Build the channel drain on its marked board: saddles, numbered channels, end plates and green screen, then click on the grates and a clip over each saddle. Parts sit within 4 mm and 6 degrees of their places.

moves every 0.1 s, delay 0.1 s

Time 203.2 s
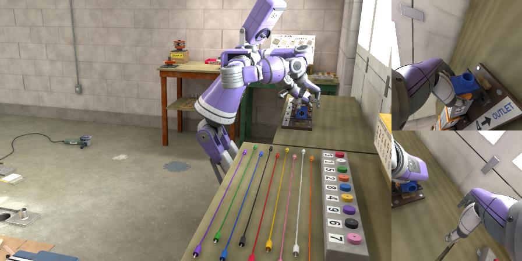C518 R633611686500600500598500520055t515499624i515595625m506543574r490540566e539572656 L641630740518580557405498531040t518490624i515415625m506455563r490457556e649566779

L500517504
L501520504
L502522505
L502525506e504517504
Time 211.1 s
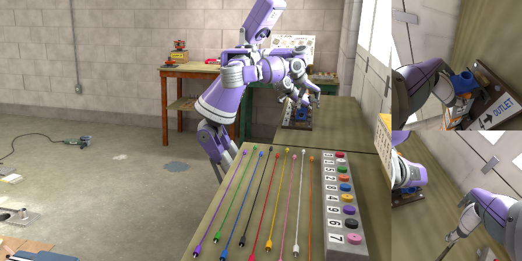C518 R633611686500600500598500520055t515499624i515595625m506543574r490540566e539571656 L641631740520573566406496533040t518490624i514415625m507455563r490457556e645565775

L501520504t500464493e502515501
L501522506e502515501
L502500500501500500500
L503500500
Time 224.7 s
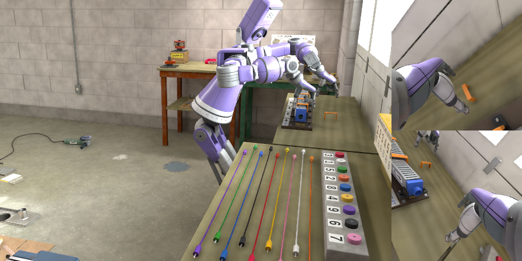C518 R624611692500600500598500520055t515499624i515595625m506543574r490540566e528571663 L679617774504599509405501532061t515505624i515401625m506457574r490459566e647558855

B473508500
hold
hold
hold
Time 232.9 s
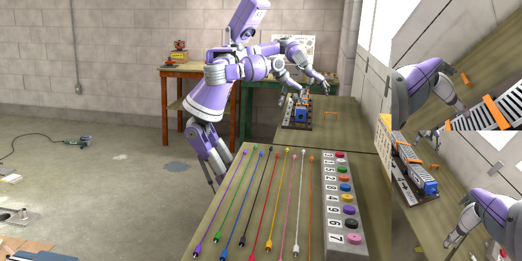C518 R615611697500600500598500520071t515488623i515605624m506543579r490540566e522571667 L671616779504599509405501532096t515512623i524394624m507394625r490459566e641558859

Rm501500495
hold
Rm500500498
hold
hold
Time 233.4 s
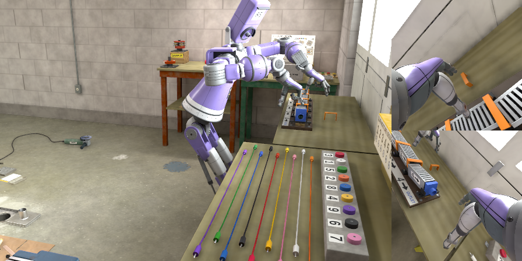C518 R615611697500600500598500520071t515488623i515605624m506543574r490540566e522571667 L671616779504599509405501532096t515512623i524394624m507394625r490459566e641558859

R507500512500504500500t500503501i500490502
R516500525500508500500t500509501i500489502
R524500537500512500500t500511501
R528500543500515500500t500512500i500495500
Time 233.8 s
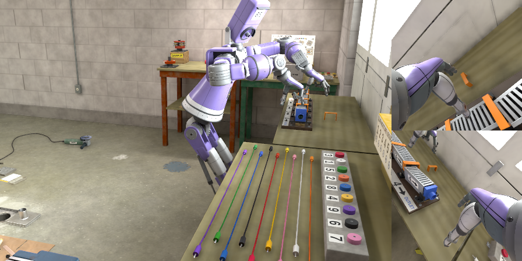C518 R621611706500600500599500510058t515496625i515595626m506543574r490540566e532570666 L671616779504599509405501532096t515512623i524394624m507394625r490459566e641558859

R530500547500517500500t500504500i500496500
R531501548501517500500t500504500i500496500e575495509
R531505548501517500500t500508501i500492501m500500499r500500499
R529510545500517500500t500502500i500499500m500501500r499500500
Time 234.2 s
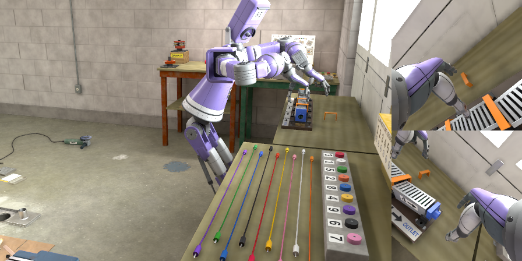C518 R634612726500600501599500486048t515504625i515589626m506543574r490540566e563569669 L671616779504599509405501532096t515512623i524394624m507394625r490459566e641558858

R520519532500513500500t500506500i500494500m500500499r500500499
R511524519501509500500t501512500i501488500m500500497r500500497
R504518508t500498500i500502500m500500501r500500501
Rm500500501r500500501
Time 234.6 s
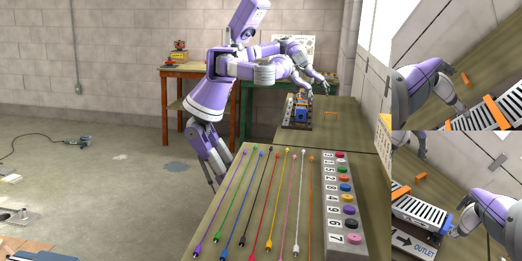C518 R640620735499600501596501472035t516512625i515581626m506544572r490540564e578573676 L671616779504599509405501532096t515512623i524394624m507394625r490459566e641558858

Rm500500502r500500502
hold
hold
hold
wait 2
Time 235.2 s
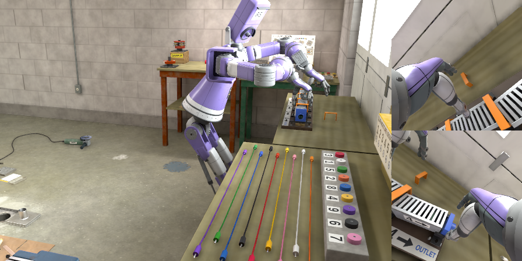C518 R640620735500600502596501473048t515504625i515589626m506544574r490540566e578573675 L671616779504599509405501532096t515512623i524394624m507394625r490459566e641558859

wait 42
R500508500
R500516500e500505500
R500519500
R500517500t500501500
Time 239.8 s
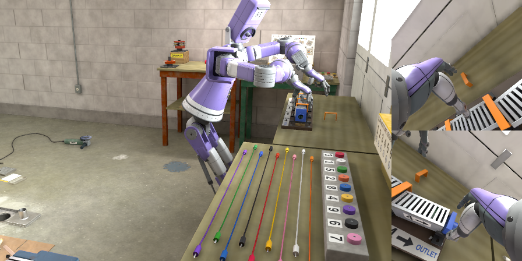C518 R640625735500600501596501473048t515504625i515589626m506544574r490540566e578575675 L671616779504599509405501532096t515512623i524394624m507394625r490459566e641558859

R500512500t500503500i500497500
R500507500
R500503500t500503500
Rt500503500i500497500
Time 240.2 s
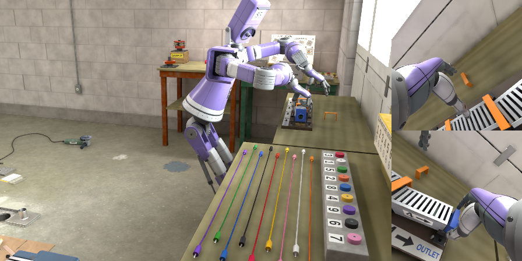C518 R640629735499600501596501473044t515506625i515587626m506544574r490540566e578577676 L671616779504599509405501532096t515512623i524394624m507394625r490459566e641558859

Rt500503500
Rt500503500i500497500
Rt500503500i500497500
Ri500497500
Rt500503500i500497500
Rt500503500i500496500
R500499500t500503500i500496500
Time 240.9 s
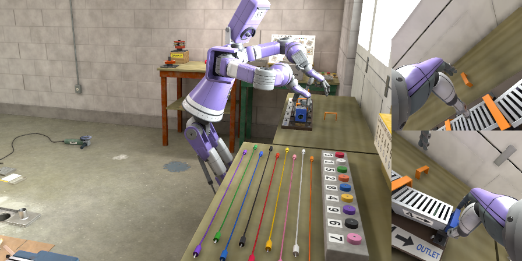C518 R640629735500600502596501473036t515511625i515581626m506544574r490540566e578577676 L671616779504599509405501532096t515512623i524394624m507394625r490459566e641558859

R500498500t500503500i500495500
R500497500t500500499i500498500
R500496500t500507499i500493499m500500499r500500499
R500493500t501514498i502487497m500500497r500500497
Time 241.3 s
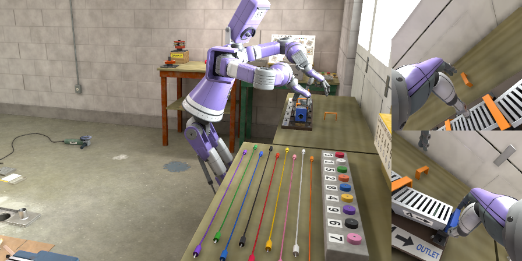C518 R640628735500600501596501473034t515512624i515579626m506544574r490540566e578576675 L671616779504599509405501532096t515512623i524394624m507394625r490459566e641558859

R500490500t501518498i502483497
R500484500m500500497r500500497
R501478499t501519497i501483497m500500497r500500497
R505471494m500500497
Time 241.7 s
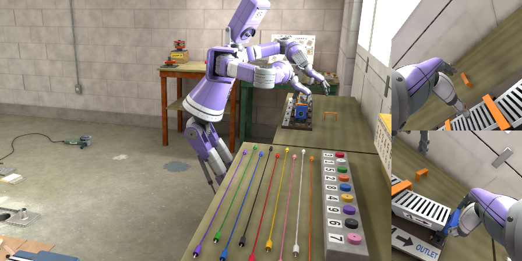C518 R640623735500600502596501472032t515514624i515577625m506544571r490540563e578574675 L671616779504599509405501532096t515512623i524394624m507394625r490459566e641558859

R511469486502500499500m500500497r500500497e491483495 L499500499t500493501i500507501m500503500
R520476475504501499500 L492500493498499501500t500488501i500513501m500508500
R528487465505501498500i502482497m500500497r500501497 L484500486496498502500t500485501i500515501m500512500
R532496460505500498500 L476500479494497502500t500494500i500506500m500512500
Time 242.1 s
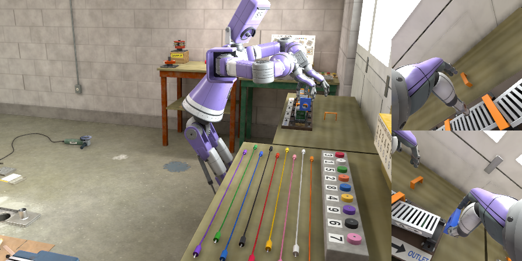C518 R646612728501600505596501472031t515514624i515577625m506544567r490540559e573569673 L669616778503600507405501531086t515503624i524404625m507399625r490459566e642559857

R532503459504500498500m500500497r500501498 L470500474492497502500t500495500i500504500m500505500
R530513461504501498500 L466500471491497503500m500505500e505501480
R527523466505501498500m500501498r500501499 L466501471490497503500t500494500i500503500m500501500e504501476
R520534474505501498500 L467506472490496503500t500490500i500505500m500504500r500500498
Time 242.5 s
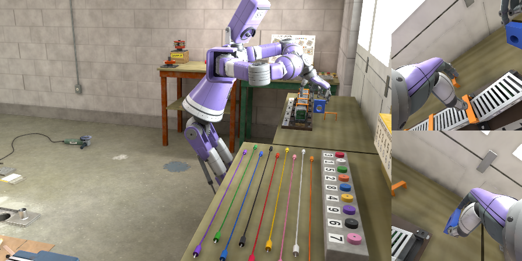C518 R659615712503599512596501471031t515514624i515577625m506544564r490542557e570573672 L656616767500600496404501527072t515496624i524410625m507408625r490459566e644559849

R513540483504500498500 L470512475491496503500t499500500i500501500m500502500r500501500
R506538492 L479519483494498502500t500503500i500499500
R503529497e500509501 L488520490496499501500r500500501
R501516500 L495514497
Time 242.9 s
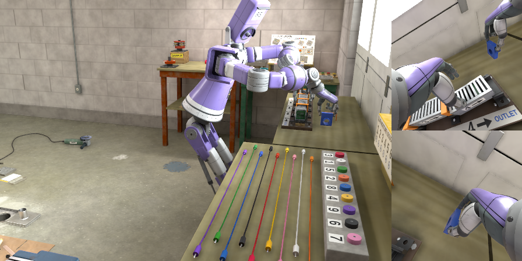C518 R664629706504599516596500472032t515514624i515577625m506545563r490542557e570579672 L645622757497599485403501523068t515494624i524412625m507411625r490460566e645565841

Lt500501500
L500501500499500500500
R500500500
hold
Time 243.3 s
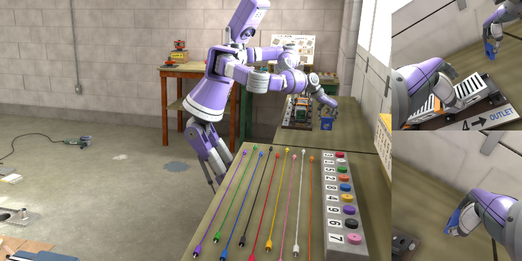C518 R664632706505599516596500472032t515514624i515577625m506545563r490542557e570579672 L644624757497599483403501522069t515495624i524411625m507411625r490460566e645566841

hold
hold
L501500501
hold
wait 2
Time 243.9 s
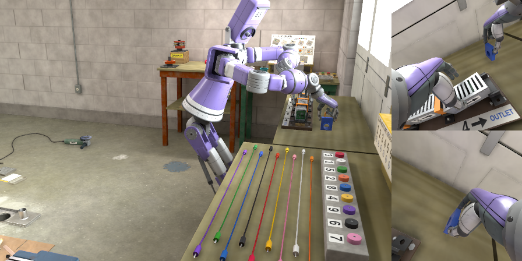C518 R664632706505599516596500471032t515514624i515577625m506545563r490542557e570579672 L645624757497599483403501522069t515496624i524411625m507411625r490460566e645566842

R499504501499500500500t500520497i502480496r500501499
R499508501497500501500i502479496
R499512501
R500512501i503479496
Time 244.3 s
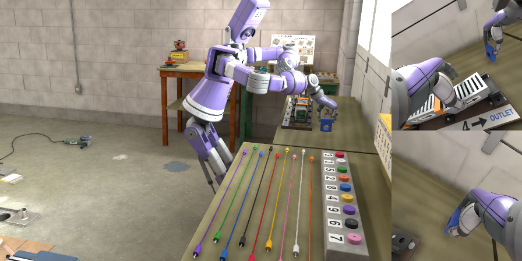C518 R664635706504599514596500471032t514514624i514577625m506545563r490543556e571580672 L645624757497599483403501522069t515496624i524411625m507411625r490460566e645566842

R500511500
R500509500
R500507500
R500505500
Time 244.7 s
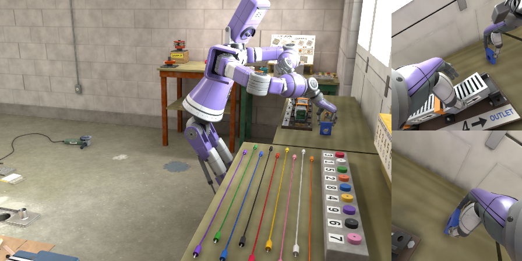C518 R664639706504599514596500471032t514514624i516577625m506545563r490543556e571582673 L645624757497599483403501522069t515496624i524411625m507411625r490460566e645566842

Rt502521497
hold
hold
R500500500t501511499i501489499 L500509498501500500500
R500499500t499500500i500499500 L500518496501500501500
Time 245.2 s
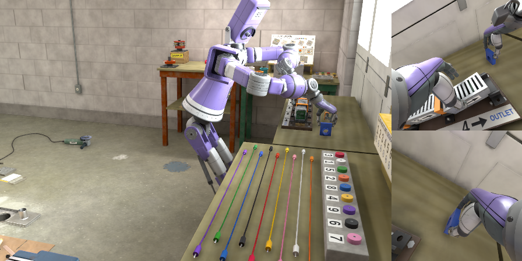C518 R664639706504599514596500471032t514514624i516577625m506545563r490543556e571582673 L645625757497599484403501522069t515496624i524411625m507411625r490460566e645567841

Rt500499500i500501500 L500522496e501510493
Rt500498500i500501500 L500519497t500497500i500503500m500503500
Rt500498500i500502500 L499513498t500495500i500506500m500505500
Rt500498500i500502500 L499507499m500505500
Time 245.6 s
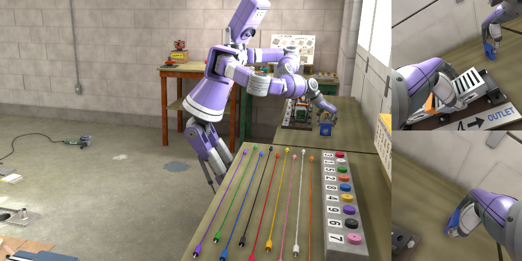C518 R664639706504599514596500471036t514512624i515579626m506545563r490543556e571583673 L645633755496599484403500522065t515493624i524414625m507413625r490460566e646571839

Rt500493500i500508500m500499504r500498504 L500504500t500495500i500506500m500505500
Rt501492500i500510500m500500506r500497506 Lt500496500i500505500m500505500
Rt501494500m500500506r500498507 Lt500496500i500505500m500505500
Rm500500506r500499506 Lt500496500i500505500m500505500
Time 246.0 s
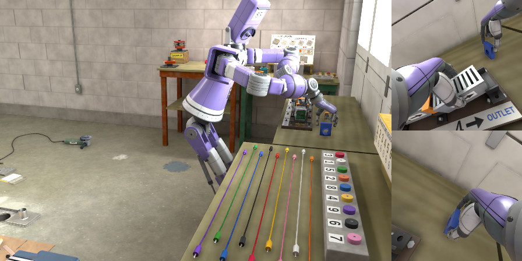C518 R664639706504599514596500471047t515504624i515589626m506544569r490541561e571583673 L645634755496599484403500522053t515488624i524421625m506419625r490460566e646572839

Rm500499505r500500504 Lt500496500i500505500m500505500
Rr500500503 Lt500501500i500499500m500505500
Rm500500502 Lt500496500i500501500m500501500
Lt500487499i499505500m500504499r500500498
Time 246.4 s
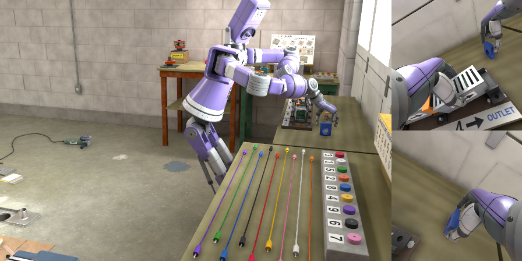C518 R664639706504599514596500471048t515504624i515590626m506543574r490540566e571583673 L645634755496599484403500522052t515489625i524422625m507423626r490460566e646572839

L500499499t501478497i499510499m500508498r500500497
L499497498t501477496i499511498m499510497
L499495496502500499500t502477496i499513498m499512497r500500497
L499494495503500499500r500500497
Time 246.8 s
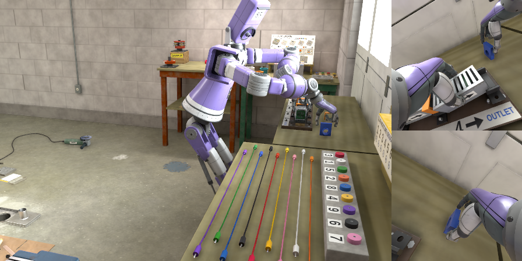C518 R664639706504599514596500471048t515504624i515590626m506544574r490541566e571583673 L644633754496599485403500522048t515486624i524423625m506423625r490460563e646571838

L499490494505500499500
R499498500t500497500i500503500 L499485494505501498500r500499497
R498487502t500493500i500507500 L499476494506502498500
R496474505499500500500t500494500e499487498 L500469495506503498500e497476489
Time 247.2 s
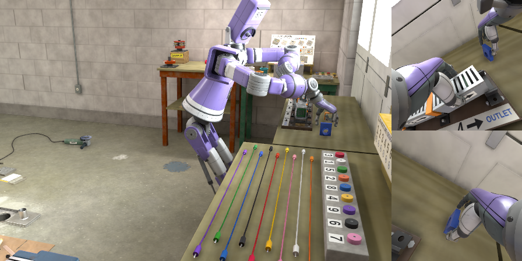C518 R663637706504599514596500471053t515501624i515593626m506544574r490541566e570582672 L644627752499600492403500524048t515486625i524423625m506423625r490459559e646566833

R489465515497500501500e500482498 L502461499505502499500r500499497e497472497
R480466526496500502500 L503459507e496472508
R471475537495500502500 L508461521501501500500
R467486542495500501500 L512467533
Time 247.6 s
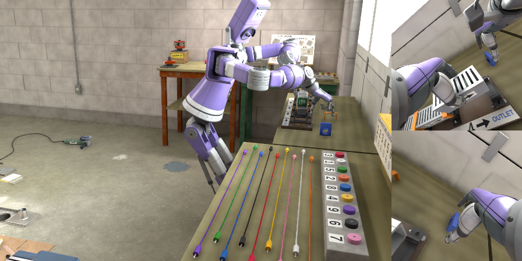C518 R656624716503600508596500471058t515497624i515597626m506544574r490541566e571575672 L646611755500600497403500526048t515486625i524423625m506423625r490458556e644555836

R465496545495500502500 L516478543501501500500
R467500544495500502500 L518489547502501500500
R472506536496500502500 L520496550502502500500e488503554
R480511526497500501500 L519502549e485506553
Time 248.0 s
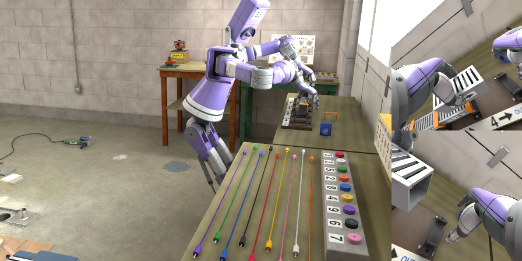C518 R642624732501600501596499471058t515497624i515597626m506544574r490541566e576576675 L653605774500600498404500528048t515486625i524423625m506423625r490458556e641555857

R489509514e510501506 L516512542502501500500e486511544
L511520531e489513532
R500499500 L507515517e494510517
R500501499500500501500 Le498503506
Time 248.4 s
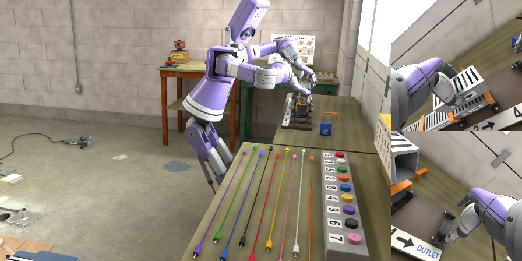C518 R640626736501600500596499471058t515497624i515597626m506544574r490541566e579576676 L658610788500600500404500529048t515486625i524423625m506423625r490458556e636559871

hold
R501497500
hold
hold
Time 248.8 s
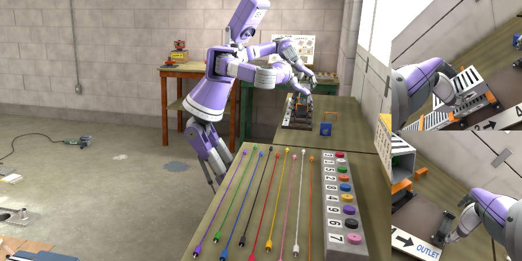C518 R640626736500600500596500471058t515497624i515597626m506544574r490541566e579576676 L658611788500600500404500529048t515486625i524423625m506423625r490458556e636559871

R500512497
R499522494500499500500 Lt501477496m500511497r500499500
R499527494
R500522498t500503500i500498500
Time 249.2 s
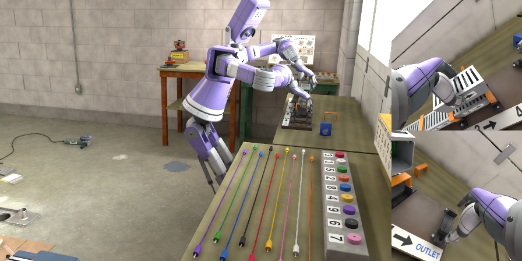C518 R639633734500600500596500472058t515497624i515597626m506544574r490541566e577580676 L658611788500600500404500529048t515486625i524423625m506423625r490457556e636559871

R500515500t500505500i500496500
R500508500t500505500i500496500 L500500501
Rt500505500i500496500
R500501500t500505500i500496500
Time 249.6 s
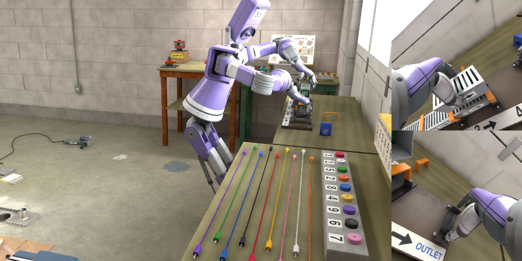C518 R640637734500600500596500472051t515503624i515592626m506544574r490541566e577582676 L658611788500600500404500529048t515486625i524423625m506423625r490457556e636559871

Rt500505500i500496500
Rt500505500i500496500
Rt500504500i500496500
Rt500501500i499500500
Rt500506500i500494500m500500499r500500499
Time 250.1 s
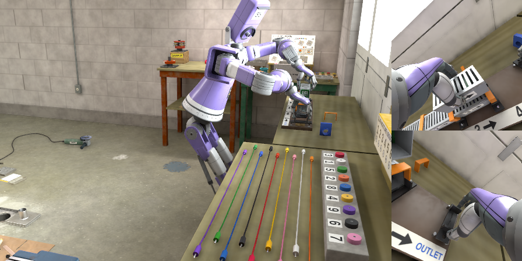C518 R640637734500600500596500472044t515507624i515588626m506544574r490541566e577582676 L658611788500600500404500529048t515486625i524423625m506423625r490457556e636559871

R500499500t501513500i501487500m500500497r500500497
R500495500t501518499i502482499
R500491501m500500497r500500497
R502490506500501500500t501518498i501482499m500500497r500500497
